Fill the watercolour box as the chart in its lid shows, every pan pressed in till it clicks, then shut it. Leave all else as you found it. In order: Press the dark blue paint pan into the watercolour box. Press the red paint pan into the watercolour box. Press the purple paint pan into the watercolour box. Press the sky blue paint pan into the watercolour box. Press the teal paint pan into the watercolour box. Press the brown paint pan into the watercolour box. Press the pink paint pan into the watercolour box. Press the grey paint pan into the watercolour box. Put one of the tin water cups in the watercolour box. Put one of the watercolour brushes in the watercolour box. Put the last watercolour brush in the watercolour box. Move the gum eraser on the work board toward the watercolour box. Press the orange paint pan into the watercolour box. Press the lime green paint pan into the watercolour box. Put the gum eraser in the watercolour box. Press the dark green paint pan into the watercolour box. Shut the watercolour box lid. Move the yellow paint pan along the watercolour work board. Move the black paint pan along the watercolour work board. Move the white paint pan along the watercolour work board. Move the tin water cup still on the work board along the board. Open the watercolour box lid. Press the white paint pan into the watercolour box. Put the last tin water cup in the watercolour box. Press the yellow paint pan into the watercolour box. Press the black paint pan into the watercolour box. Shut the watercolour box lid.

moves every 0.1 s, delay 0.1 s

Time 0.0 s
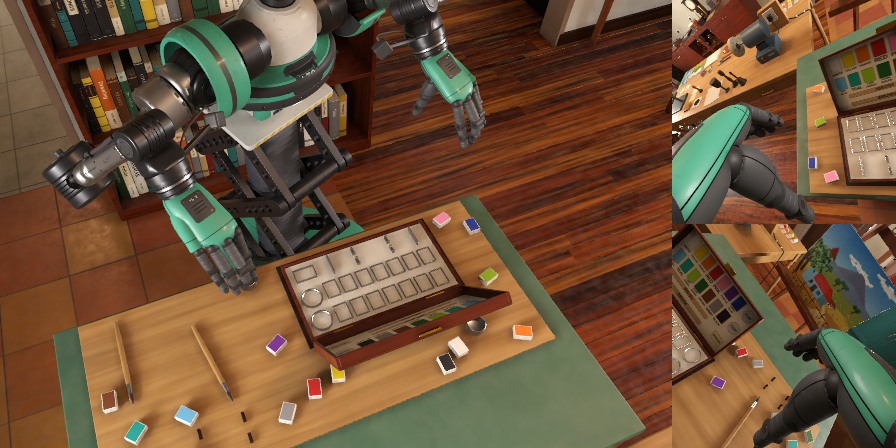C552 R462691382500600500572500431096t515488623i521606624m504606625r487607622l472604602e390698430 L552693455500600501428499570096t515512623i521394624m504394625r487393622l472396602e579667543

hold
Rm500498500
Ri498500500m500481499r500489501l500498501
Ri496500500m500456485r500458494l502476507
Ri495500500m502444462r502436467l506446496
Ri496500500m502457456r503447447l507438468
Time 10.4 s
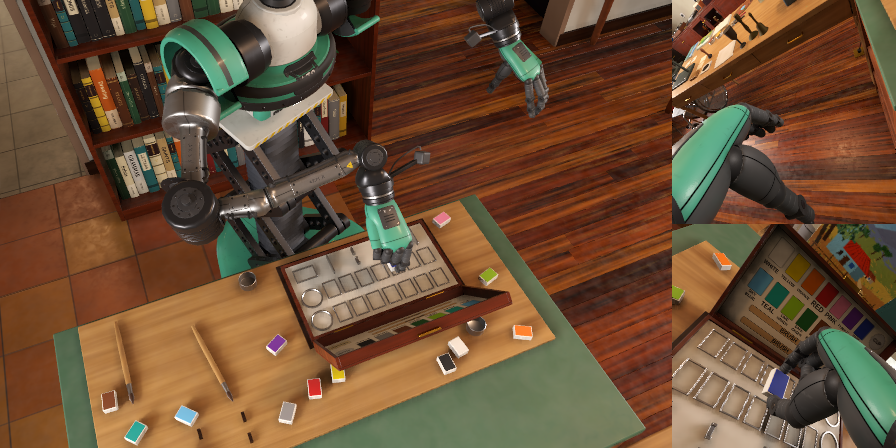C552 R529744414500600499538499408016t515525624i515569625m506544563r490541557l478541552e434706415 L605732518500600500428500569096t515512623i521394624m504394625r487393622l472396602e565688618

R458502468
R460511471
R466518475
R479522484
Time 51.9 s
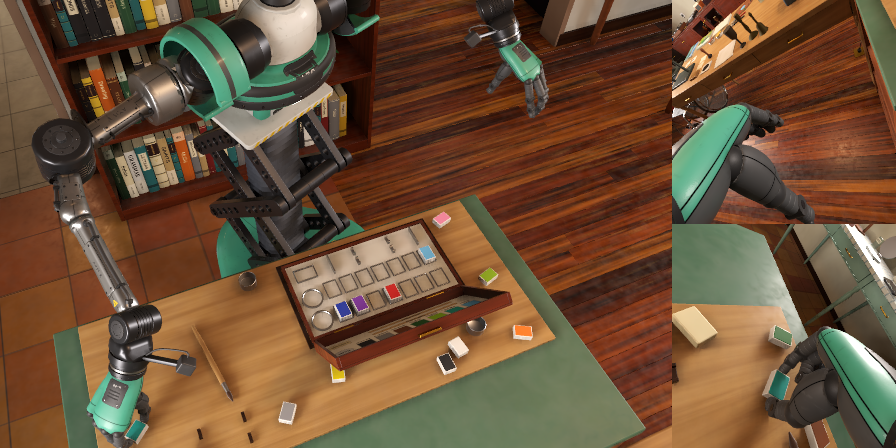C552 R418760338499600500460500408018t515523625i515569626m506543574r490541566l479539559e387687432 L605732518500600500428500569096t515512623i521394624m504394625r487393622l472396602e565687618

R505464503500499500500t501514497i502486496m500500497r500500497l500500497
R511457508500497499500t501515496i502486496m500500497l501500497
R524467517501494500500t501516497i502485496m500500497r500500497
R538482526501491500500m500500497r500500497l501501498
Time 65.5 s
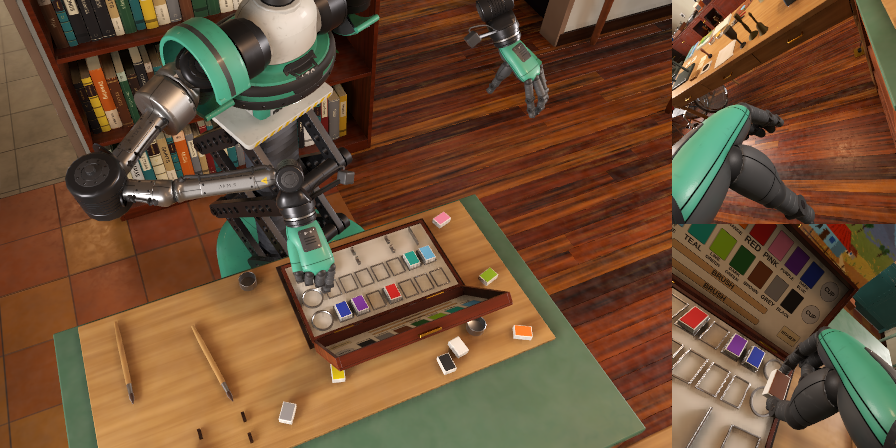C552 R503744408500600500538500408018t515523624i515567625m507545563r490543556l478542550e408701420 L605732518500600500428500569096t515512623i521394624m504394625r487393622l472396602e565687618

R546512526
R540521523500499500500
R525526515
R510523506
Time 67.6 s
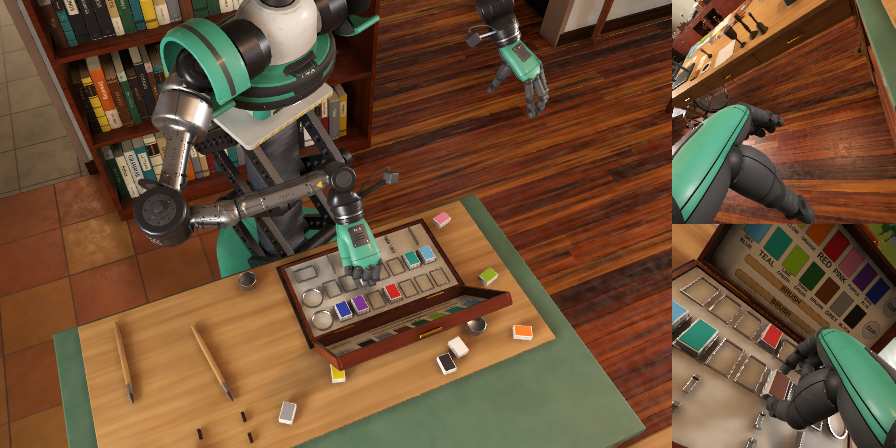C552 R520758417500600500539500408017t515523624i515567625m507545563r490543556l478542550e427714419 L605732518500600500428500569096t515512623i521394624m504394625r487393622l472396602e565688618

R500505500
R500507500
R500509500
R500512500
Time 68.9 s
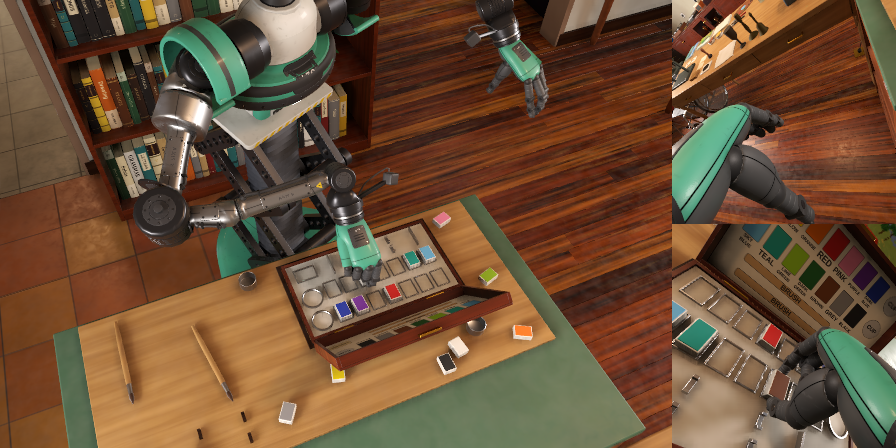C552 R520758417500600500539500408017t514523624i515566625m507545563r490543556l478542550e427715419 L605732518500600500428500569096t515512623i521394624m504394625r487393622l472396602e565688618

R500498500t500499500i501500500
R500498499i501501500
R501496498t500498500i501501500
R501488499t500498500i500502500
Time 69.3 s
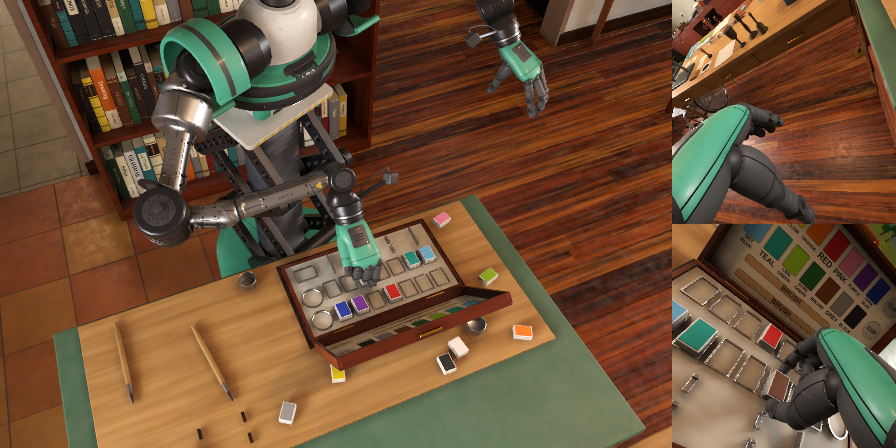C552 R520758417500600500540500408021t514520625i516568626m507545563r490543556l478542550e427715419 L605732518500600500428500569096t515512623i521394624m504394625r487393622l472396602e565688618

R502479500500501500500t500498500i500503500
R508472507500505500500t501496500i500507500m500499505r500498503l500499501
R515471514500509500500t501498500m500498507r500498506l501498505
R517480516500513500500i499504500m500498508r500499505l501498504
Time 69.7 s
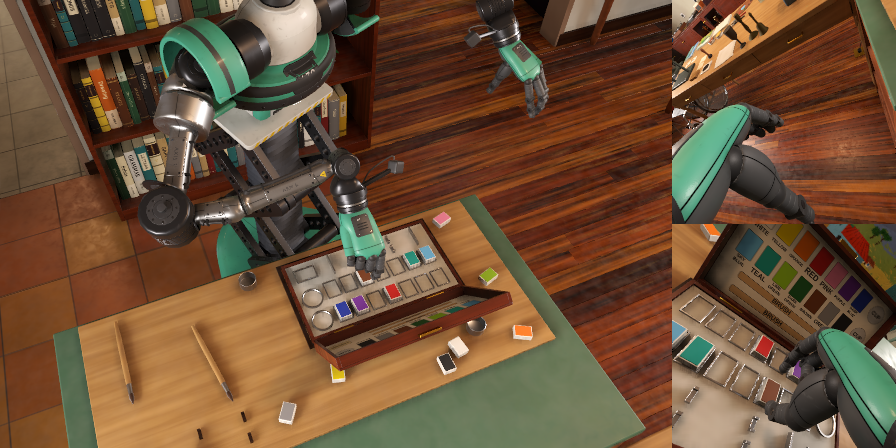C552 R523748420501600500534499406026t515517625i516574626m507544567r490541559l478541552e434714418 L605732518500600500428500569096t515512623i521394624m504394625r487393622l472396602e565688618

R516491514500517501500t500501500m500500506r500499503l501499506e539504503
R517498516501519501500m500501504r500500502e541498503
R519499519501519500500m500501503r500500502l500500504e543481500
R522499521500519500500r500500502l500500502e544464498
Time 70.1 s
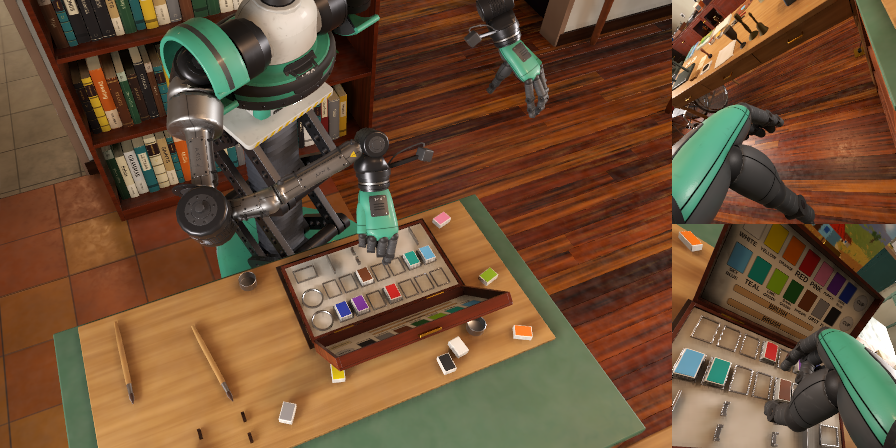C552 R530746427500600501508501400026t515518625i515575626m507544573r490541563l479539558e451712419 L605732518500600500428500569096t515512623i521394624m504394625r487393622l472396602e566687618

R524498521499519500500r500500502e546456502
R524499522500519500500r500500502l500500501e546459508
R524499522500519500500r500500502e544466514
R524499522500519500500e542473519
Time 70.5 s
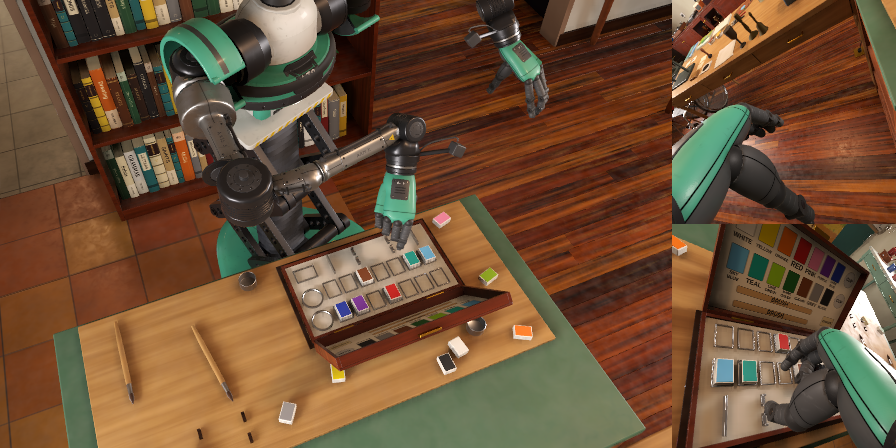C552 R540745436500600500480500402026t515518625i515575626m507544574r490541565l478539559e470695422 L606732518500600500428500569096t515512623i521394624m504394625r487393622l472396602e566688618

R524498522500519500500e539478523
R523499523500519499500e537483526
R524499523500518499500e535486529
R523500522501518500500e532489530
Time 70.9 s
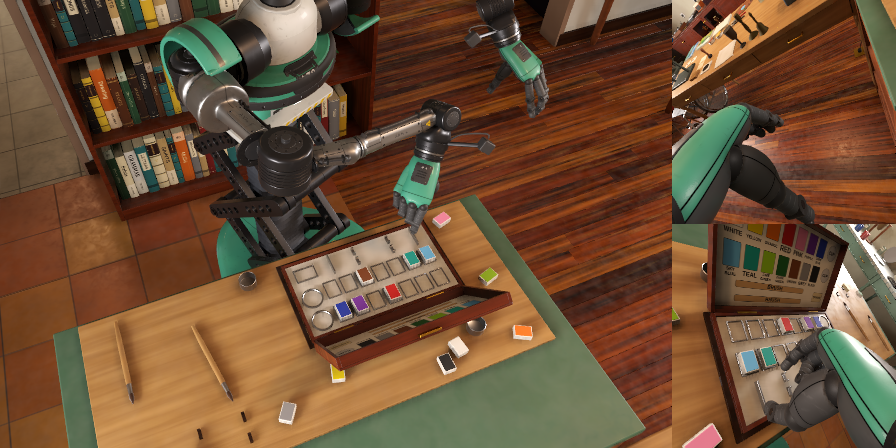C552 R550745445500600499454500411026t515518625i515575626m507544574r490540566l478539560e486688433 L605732518500600500428500569096t515512623i521394624m504394625r487393622l472396602e565687618

R521500520501519500500e529492531
R517501517500519500500e524495529
R515502514500518499500e520497527
R516509515500515499500e520505529
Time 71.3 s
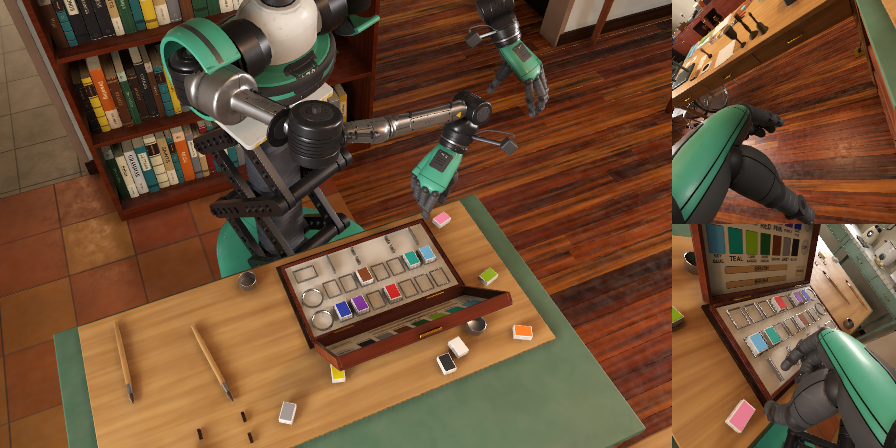C552 R558746453500600500432500427026t515518625i515575626m507544574r490540566l478539560e497685445 L606732518500600500428500569096t515512623i521394624m504394625r487393622l472396602e566688618

R518515517500512499500
R513520513500508500500
R507521507500504500500
R502514502
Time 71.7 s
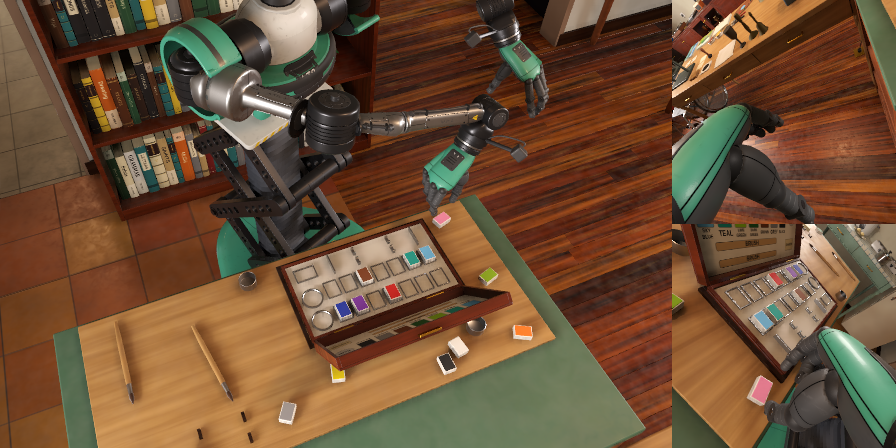C552 R564753458500600500423500437026t515518625i515575626m507544574r490540566l478539560e503691456 L606732518500600500428500569096t515512623i521394624m504394625r487393622l472396602e566687618

R500505500
hold
hold
R501504500
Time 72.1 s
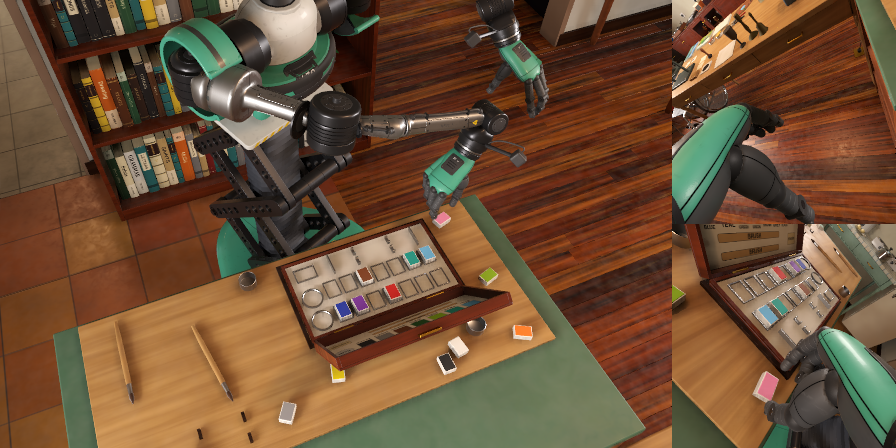C552 R564755458500600500423500437026t515518625i515575626m507544574r490540566l478539560e503692456 L605732518500600500428500569096t515512623i521394624m504394625r487393622l472396602e565687618

R501509499500501500500e500510502
R501512499e500514503
R500512499
R500510500
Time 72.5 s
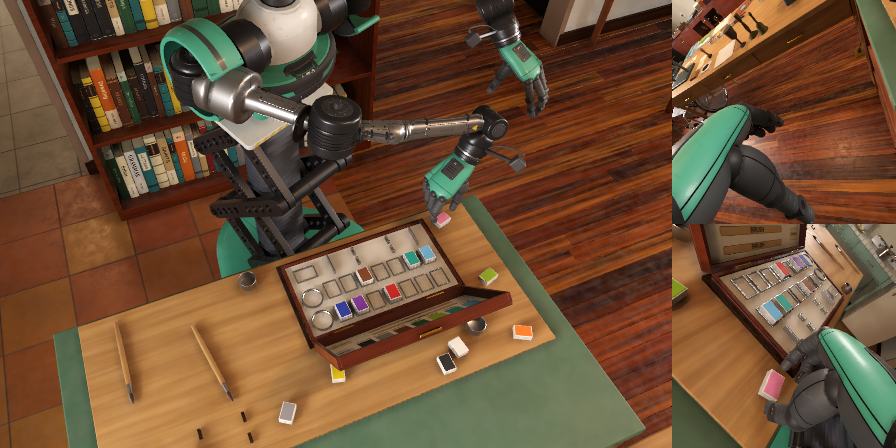C552 R564759457500600500422500437026t515518625i515575626m507544574r490540566l478539560e503696457 L606732518500600500428500569096t515512623i521394624m504394625r487393622l472396602e565688618

R500507500
hold
R500501500
hold
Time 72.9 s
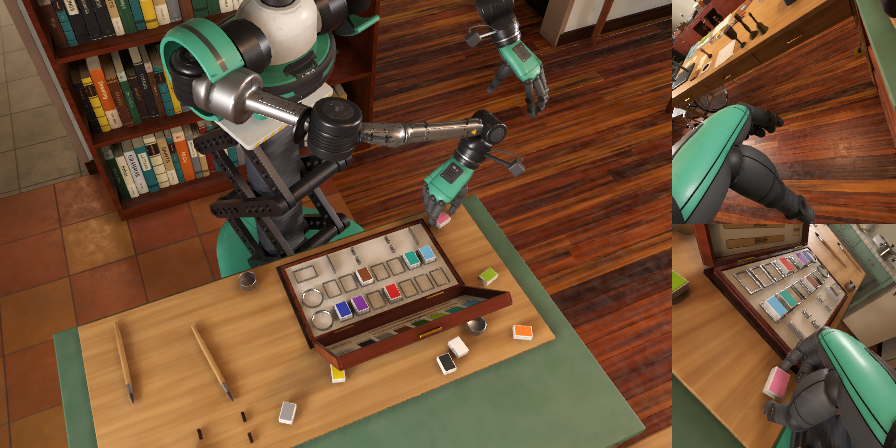C552 R564761457500600500422500437026t515518625i515575626m507544574r490540566l478539560e504697458 L606732518500600500428500569096t515512623i521394624m504394625r487393622l472396602e565688618

hold
Rt500503500i500496500
Rt500506500i500494500
Ri500494500
Rt500505500i500494500
Rt500505500i500493500
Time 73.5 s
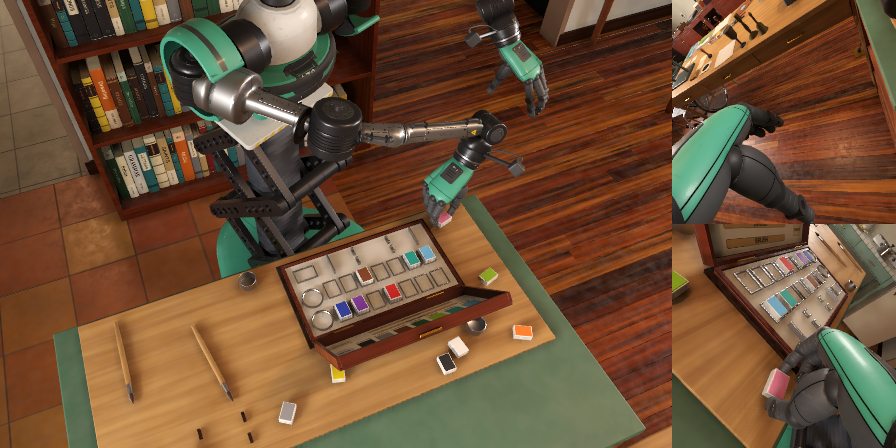C552 R564761458500600500422500437019t515523625i515570626m507544574r490540566l478539560e504697458 L606732518500600500428500569096t515512623i521394624m504394625r487393622l472396602e565688618

Rt500505499i501494499
Rt501510497i502489497m500500497r500500498l501500498
Rt501515496i502485495r500500497
Rm500500497l501500497
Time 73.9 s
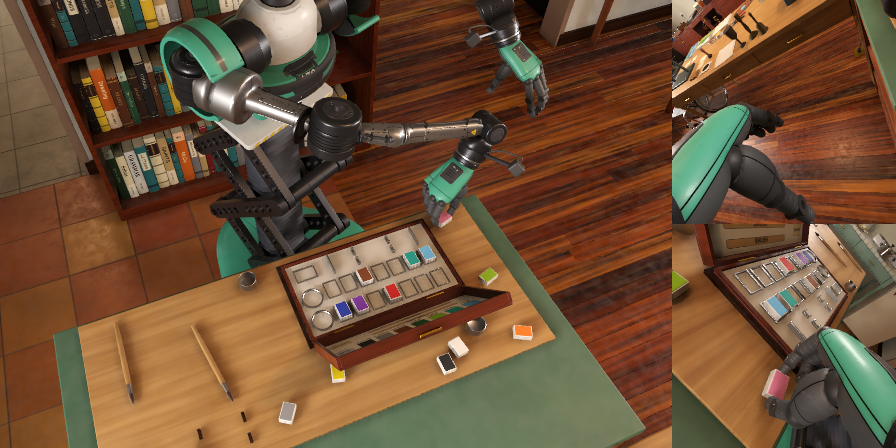C552 R564761457500600500422500437017t515524624i515568625m507544572r490540564l479539558e504697458 L606732518500600500428500569096t515512623i521394624m504394625r487393622l472396602e565688618

Rt501516496i502485496m500500497r500500497
Rm500500497r500500497l501500498
Rm500500497l500500498
R500498500m500500497r500500497l500500498
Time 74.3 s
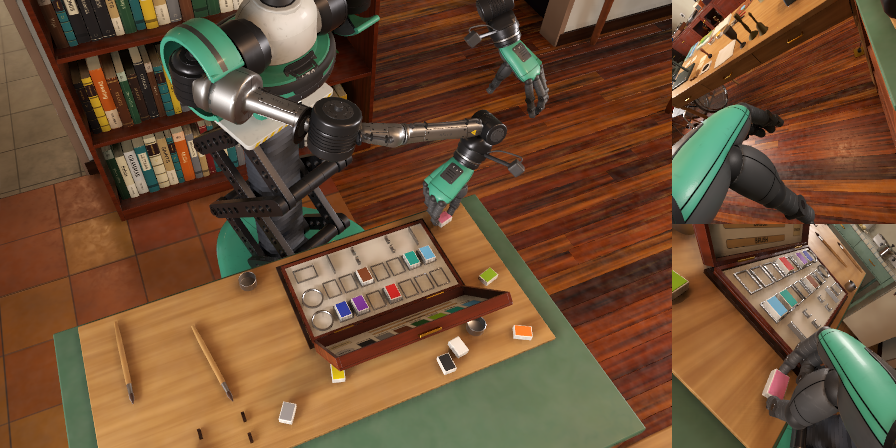C552 R564761457500600500422500437017t515524624i515568625m507544569r491540561l479539555e504697458 L606732518500600500428500569096t515512623i521394624m504394625r487393622l472396602e565688618

R500489500
R499478499t501515497m500500497r500501497l500501498
R494466493500497500500e494474483
R490460487500494500500m500500497l500501498e488464476
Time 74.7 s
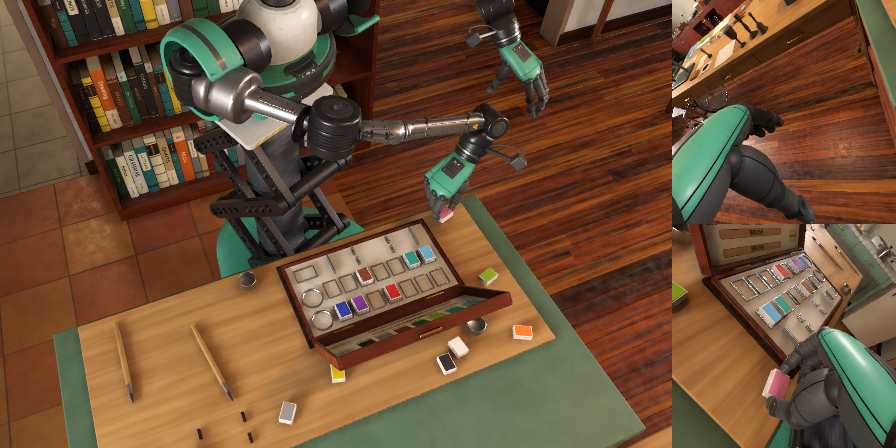C552 R564753457500600500423500436017t515524624i515568625m507544565r491541558l479540553e502692455 L606732518500600500428500569096t515512623i521394624m504394625r487393622l472396602e565688618

R487471482500489500500t502516496m500501498r499501498l500501498e484472472
R486487482501483500500e481489470
R484496479501481501500e477496468
R482497476500481501500
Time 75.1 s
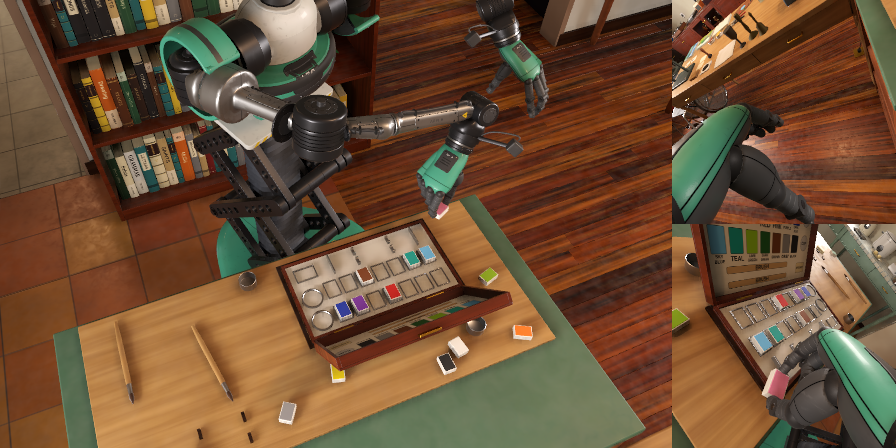C552 R558745449500600501439501421017t515524624i515568625m507545563r490542556l478541551e495684442 L606732518500600500428500569096t515512623i521394624m504394625r487393622l472396602e565687618

R480499473500481500500t501515496m500500499r500502500
R479499471500481500500
R477500470500481500500
R477500470500481500500e464489474
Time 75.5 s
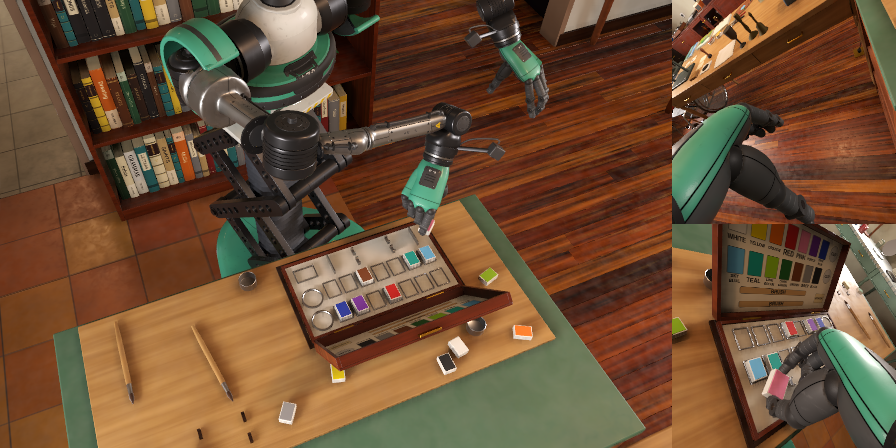C552 R549745437501600500463501407017t515524624i515568625m507545562r490543556l478541551e481681429 L606732518500600500428500569096t515512623i521394624m504394625r487393622l472396602e565687618

R477500471500481500500
R478499471500480501500
R478499470500480500500
R478499470500481500500
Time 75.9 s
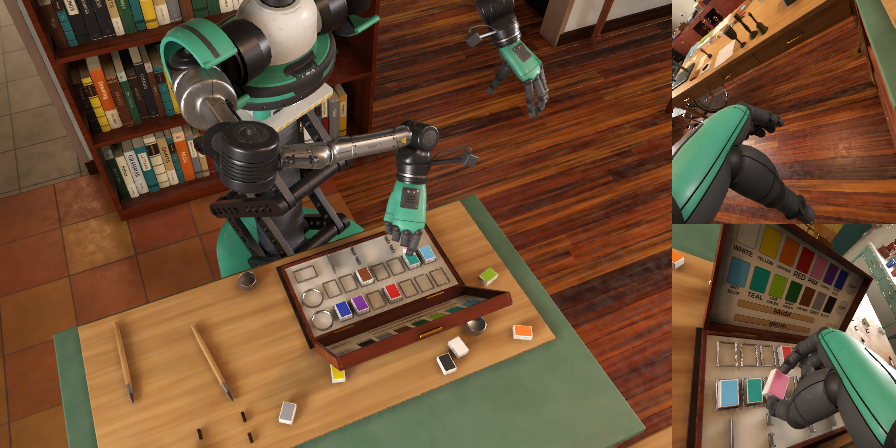C552 R540745424500600501491501400017t515524624i515568625m507545562r490543556l478541551e464678419 L606732518500600500428500569096t515512623i521394624m504394625r487393622l472396602e565688618

R478500471500481500500e454496486
R479500472499481500500e457497490
R482501477500481500500e460498493
R485503481500482500500
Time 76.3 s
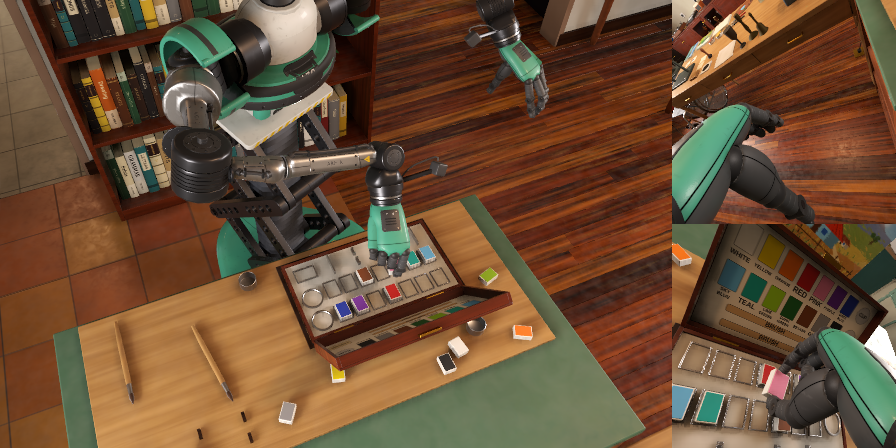C552 R531745413500600500519500402017t515524624i515568625m507545562r490543556l478541551e446677415 L605732518500600500428500569096t515512623i521394624m504394625r487393622l472396602e565687618

R485509480500484500500
R484516478500488500500
R487522484500492499500
R493522492500496499500
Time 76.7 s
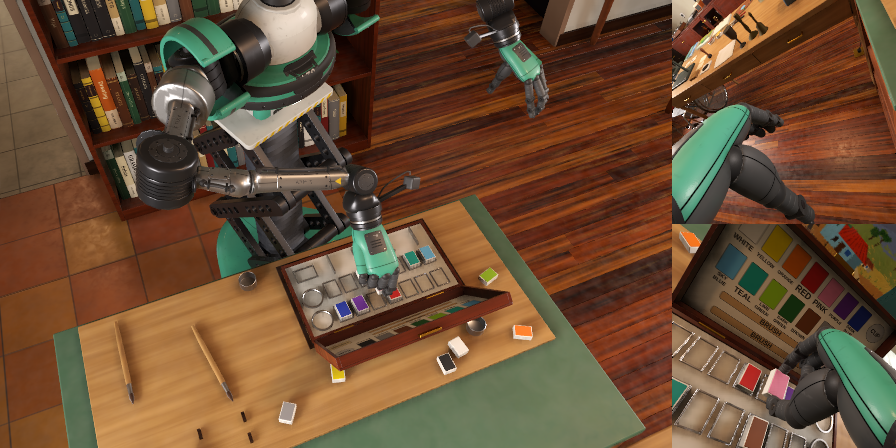C552 R525751405500600501537500407017t515524624i515568625m507545562r490544556l478541551e434680414 L605732518500600500428500569096t515512623i521394624m504394625r487393622l472396602e565687618

R498514498500498500500
hold
R500500500
hold
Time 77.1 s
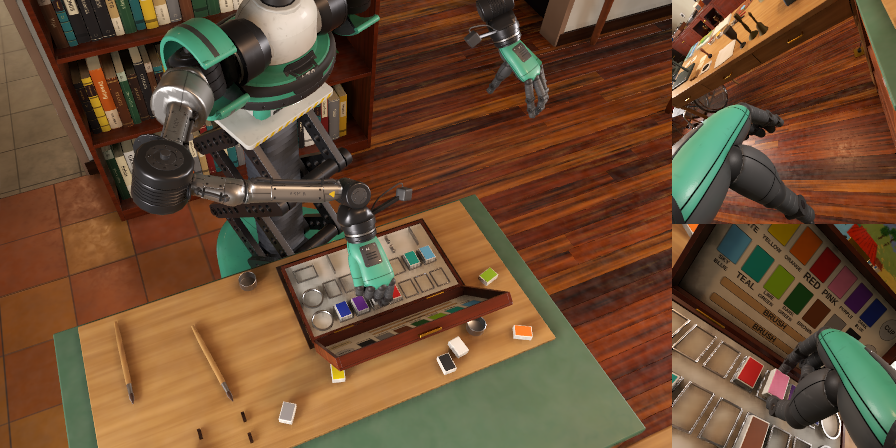C552 R525755405500600501539501408017t515524624i515568625m507545562r490544556l478541551e434682414 L606732518500600500428500569096t515512623i521394624m504394625r487393622l472396602e565687618

R499500500500500499500
R499503499499500497500
R499505499498500496500
R500506500499500497500
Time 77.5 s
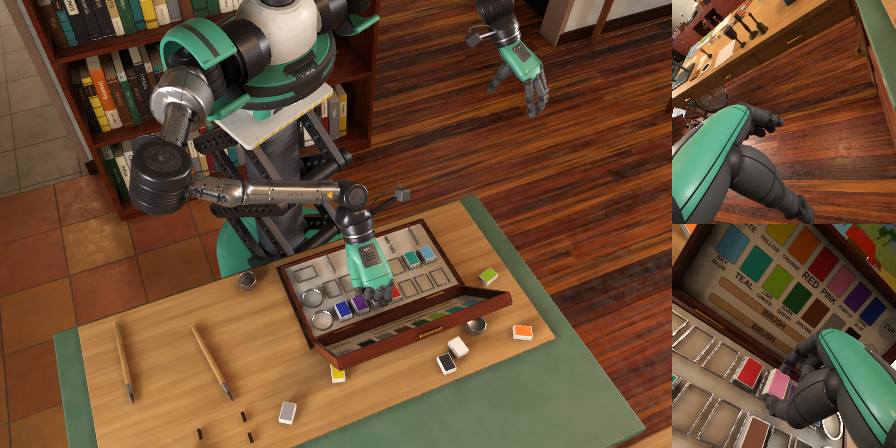C552 R525756404503600499539498408017t515524624i515568625m507545562r490544556l478541551e432683414 L606732518500600500428500569096t515512623i521394624m504394625r487393622l472396602e565687618

R500505500
R500504500
R500503500
hold
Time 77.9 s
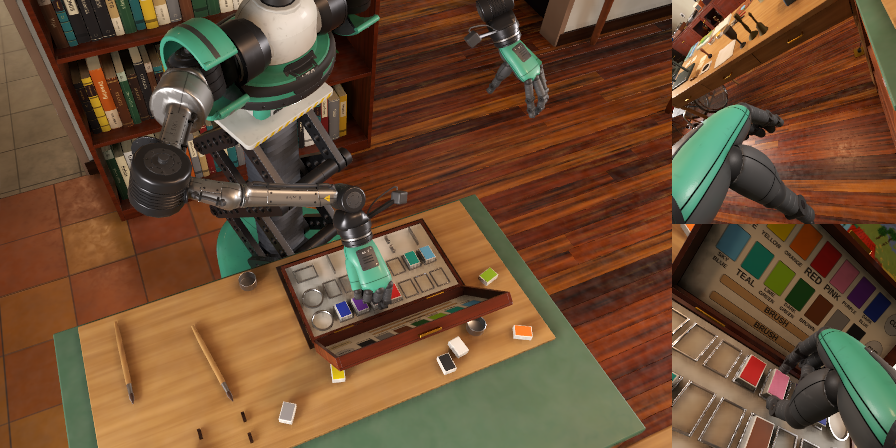C552 R525758404505600499539498408017t515524624i515568625m507545562r490544556l478541551e432684414 L606732518500600500428500569096t515512623i521394624m504394625r487393622l472396602e565687618

hold
R499501500t503518496i502483495
R499502500t503522494i503479493
R500503500
